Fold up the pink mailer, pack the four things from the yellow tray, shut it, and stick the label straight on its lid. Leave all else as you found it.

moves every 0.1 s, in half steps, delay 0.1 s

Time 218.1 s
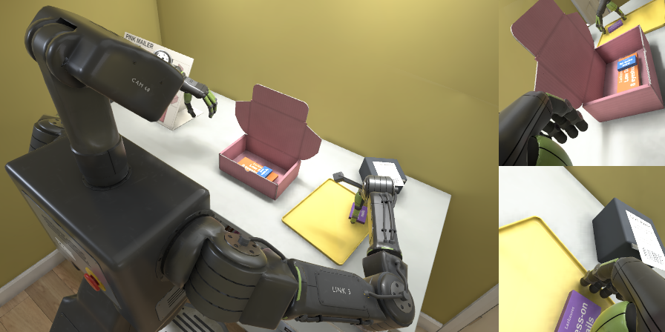C541 R602680405500600500547500588089t515495624i521599626m504598626r487599622l472599605e571634310 L469648486520598496404521518052t515487624i521420625m504420625r487419622l473417609e387621441

hold
hold
hold
Rt500505500i500496500m500495500r500496500l500496502
R500502500
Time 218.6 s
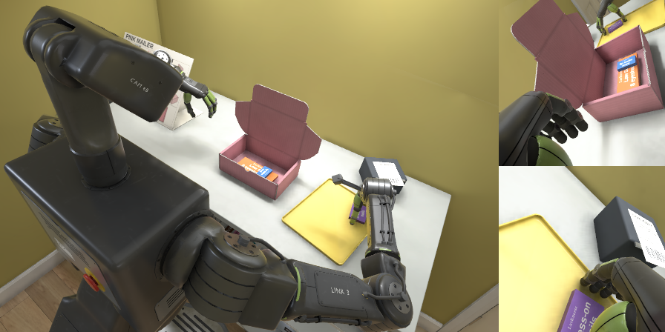C541 R602681405501600500547499588089t515495624i521599626m504598625r487599622l472599605e570634310 L469648486520598496404521518052t515487624i521420625m504420625r487419622l473417609e387621441

Rt500504500i500497500m500495500r500496500l500496502
Rt500505500i500497500m500495501r500496500l500496502
Rm500494500r500496500l500496502
Rt500505500i500497500r500496500l500496501
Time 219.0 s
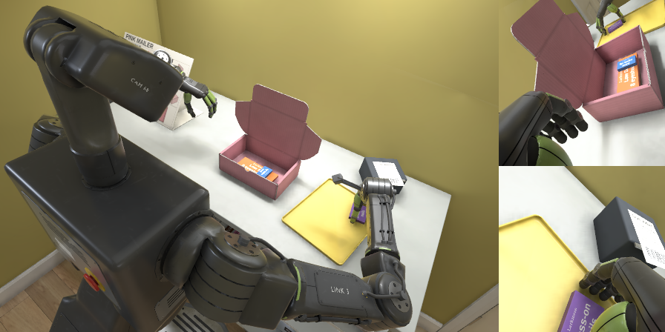C541 R602681406501600500548499588080t515500624i521594626m504595625r487594622l472594608e570634311 L469648486520598496404521518052t515487624i521420625m504420625r487419622l473417609e387621441

Rt500505500i500497500m500495500r500495500l500496501
R499502496i500497499m500495500r500495500l500496500
Rt500505500i500497499m500495500r500495500l500499499
Rt500501500i500496500m500495500r501500500
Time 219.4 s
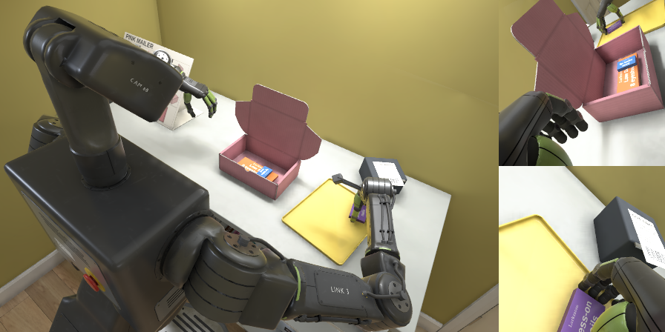C541 R602681406501600500548500588071t515504624i521590626m504590625r487588622l473585610e570634311 L469648486520598496404521518052t515487624i521420625m504420625r487419622l473417609e387621441

Ri500494500m500495500r500501500
Ri500494500l499503498
Rt500504500i500499500m500500501l499501498
Rt501510500i500498500r500499500
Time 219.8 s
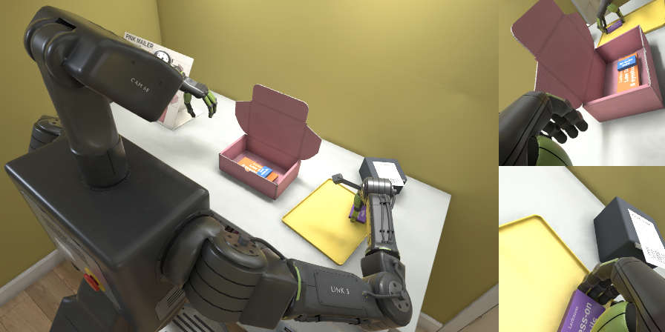C541 R602681406501600500548500588068t515503624i521585625m504586625r487588622l474583611e570634311 L469648486520598496404521518052t515487624i521420625m504420625r487419622l473417609e387621441

Rt501514500i500496500m500499500
R499494496t501514500i500494500m500498500
R497456497i500492500m500495500r500499500l500499500
R490414501
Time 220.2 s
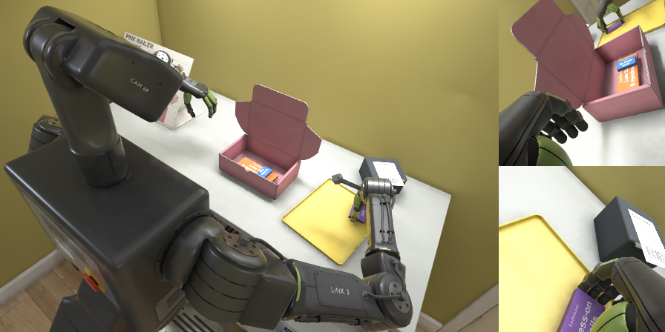C541 R602680405500600500548500588066t515507624i521587625m504587625r487587622l473583609e570634311 L469648486520598496404521518052t515487624i521420625m504420625r487419622l473417609e387621441

R463406507500502500500t500512500
R429428514
R407448520500502500500e499494520
R399462523500504500500e496498528
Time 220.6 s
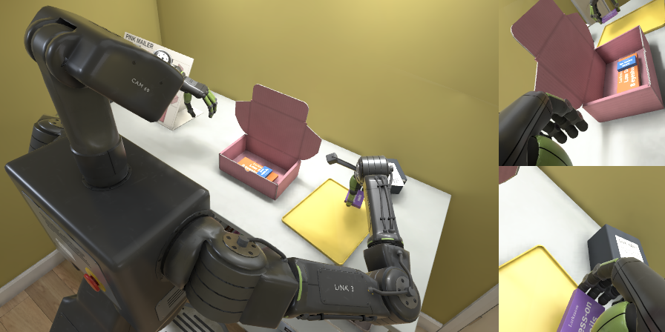C541 R592663408500600500549500587065t515506624i521586625m504586625r487587622l473582609e572630311 L469648486520598496404521518052t515487624i521420625m504420625r487419622l473417609e387620441

R396470523499504501500e493502537
R394470524499504501500e490504545
R397470524500504500500
R397472527500504500500
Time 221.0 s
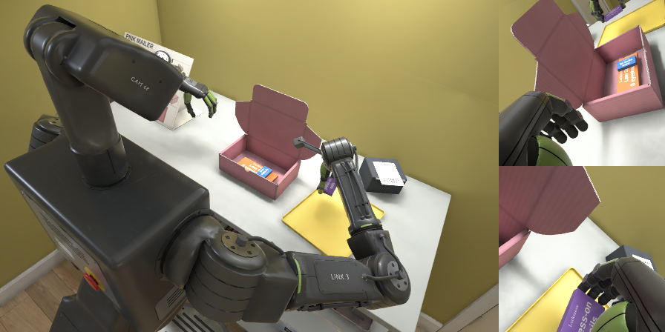C541 R570656413501600500552500586065t515506624i521586625m504586625r487587622l473582609e571630319 L469648486520598496404521518052t515487624i521420625m504420625r487419622l473417609e387620441

R398480537
R402486547500504500500
R406494554
R407496559501504501500
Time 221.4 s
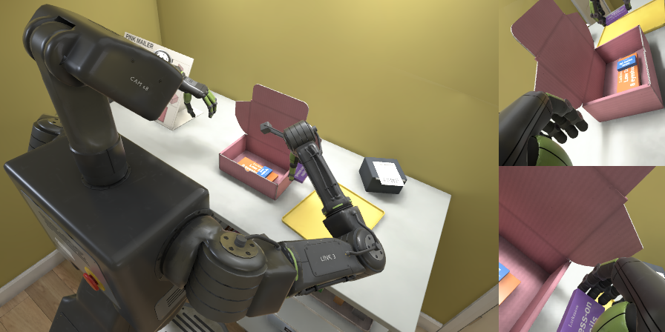C541 R548653422501600500554500584065t515506624i521586625m504586625r487587622l473582609e565631333 L469648486520598496404521518052t515487624i521420625m504420625r487419622l473417609e387620441

R408498560e447494584
R410498561500504500500e443488583
R415500562500504500500
R418508567500504500500
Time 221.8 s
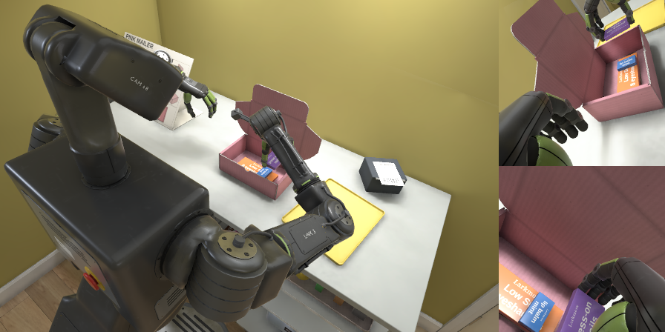C541 R529653436500600500556500583065t515506624i521586625m504586625r487587622l473582609e554631351 L469648486520598496404521518052t515487624i521420625m504420625r487419622l473417609e387620441

R428520575
R440526574503504500500e433482557
R467518547e460482534
Rt499513499m501496499r500499500
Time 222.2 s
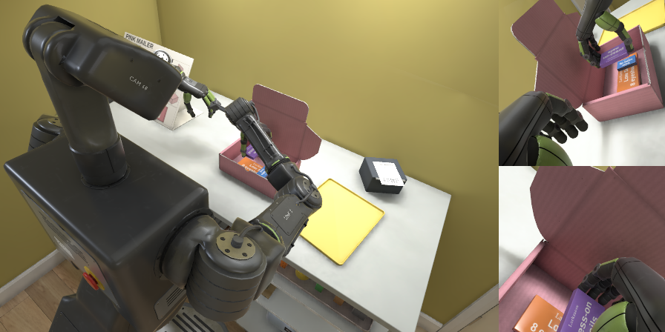C541 R514658452500600500559500581065t515506624i521586625m504586625r487587622l473582609e539628366 L469648486520598496404521518052t515487624i521420625m504420625r487419622l473417609e387620441

hold
hold
hold
hold
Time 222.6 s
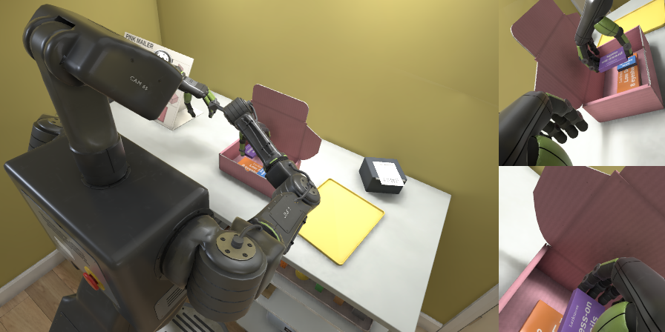C541 R515658453500600500559500581065t514506624i521586625m504587625r487587622l473582609e538627367 L469648486520598496404521518052t515487624i521420625m504420625r487419622l473417609e387620441

R499528499e503498500
R499558499e509494498
R503570497e507500496
R503564497500500500500e499512496
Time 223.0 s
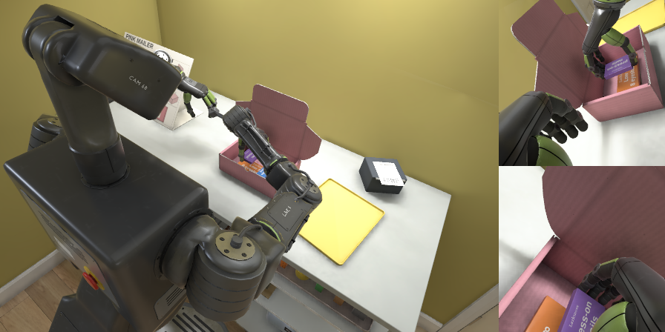C541 R514666453500600500559500581065t514506624i521586625m504587625r487587622l473582609e539627366 L469648486520598496404521518052t515487624i521420625m504420625r487419622l473417609e387620441

R502550496
R500526497t501510500i500494500m500497500
R499510496t500503500i500498500m500499500
Rt500499500i500501500m500501500r500501500l500501500
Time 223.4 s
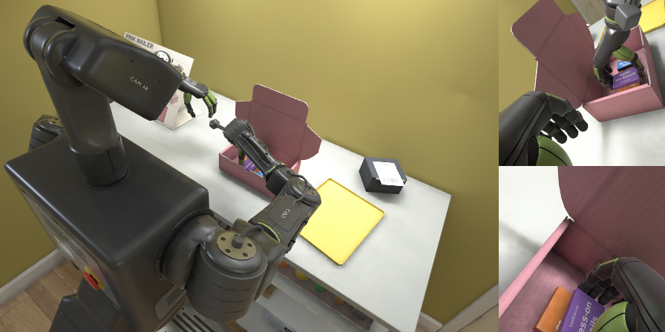C541 R514676453500600500559500581066t515506624i521586625m504587625r487587622l473582609e538629365 L469648486520598496404521518052t515487624i521420625m504420625r487419622l473417609e387620441

R500498497t500497500i500503500m500503500r500504500l500504500
Rt500496500i500505500m500505500r500506500l500505500
Rt500494500i500506500m500506500r500505500l500508499
Rt500497500m500504500
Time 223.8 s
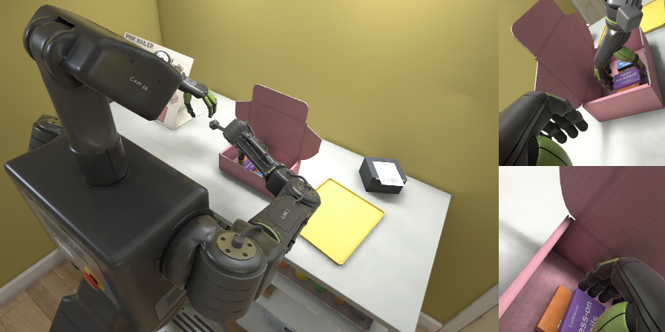C541 R514676453500600500559500581074t515502624i521591625m504591625r487592622l473587609e538630365 L469648486520598496404521518052t515487624i521420625m504420625r487419622l473417609e387620441

hold
Rl500503499
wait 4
R502498496
hold
hold
R502496496
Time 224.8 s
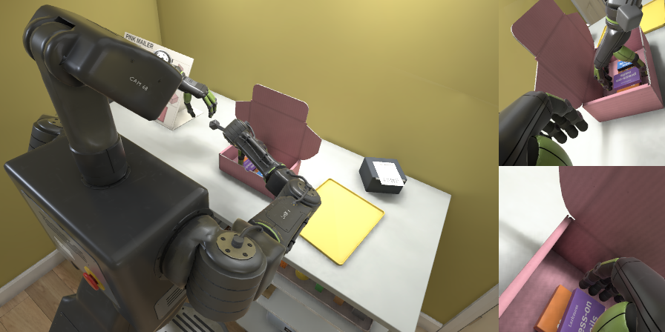C541 R514676453500600500559500581079t514500624i521594625m504594625r487593622l473595607e538630365 L469648486520598496404521518052t515487624i521420625m504420625r487419622l473417609e387620441

hold
R500490497
R500452497
R502410496t501502500i500499500r500498500l500499501
